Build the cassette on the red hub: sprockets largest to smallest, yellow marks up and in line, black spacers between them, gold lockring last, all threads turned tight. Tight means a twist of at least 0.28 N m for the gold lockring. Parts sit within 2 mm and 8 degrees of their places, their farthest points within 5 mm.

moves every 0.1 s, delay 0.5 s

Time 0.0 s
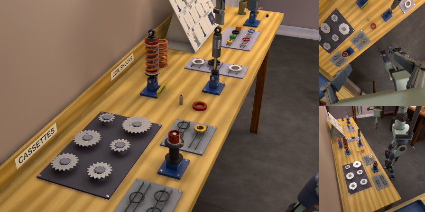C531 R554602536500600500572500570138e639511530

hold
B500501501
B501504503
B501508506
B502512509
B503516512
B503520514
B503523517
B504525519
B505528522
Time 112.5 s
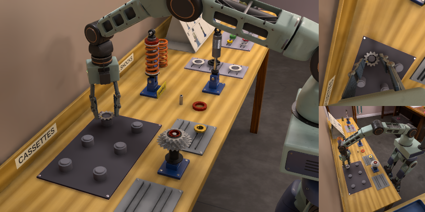C531 R455687548500600501597500525054e519577502

R526485473500467499500
R526486473499467499500
R526486473499468498500
R526486473500468499500
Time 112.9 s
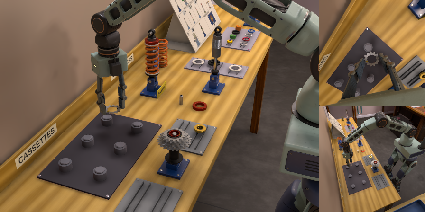C531 R463676540499600500581501559054e523561498

R526486473500467499500
R527486473499467499500
R526487473499468499500
R526489473500468499500
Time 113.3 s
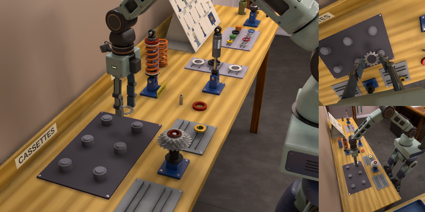C531 R475670528499600500542500591054e533545494

R527492471500467499500
R528494471499467499500
R528496471499468499500
R527499472499469499500
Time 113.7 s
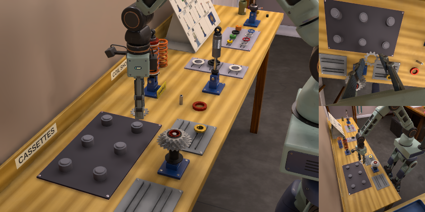C531 R487664516499600500493500600054e543533491

R524501474500474499500
R521502477500480499500
R515506484500489499500
R508510492499496500500
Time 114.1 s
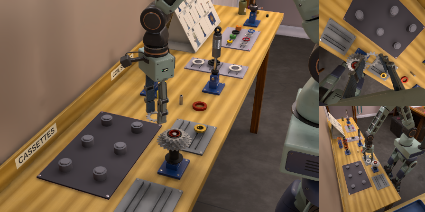C531 R499660504499600500446499584054e554525488

R502508497
R500504500
hold
hold
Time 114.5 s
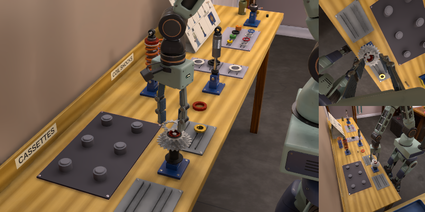C531 R509661493500600500420500559054e561520485

hold
hold
hold
R501501502497500502500
